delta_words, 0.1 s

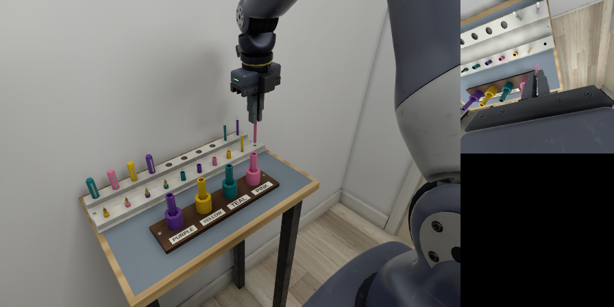R 51 317 611, 0 100 0, 79 0 62, 6. Base. Camera 434, -2 57 82, 100 3 0

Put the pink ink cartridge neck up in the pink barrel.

R left 4 up 23 near 43 tipaway 0 open 1 B500500500
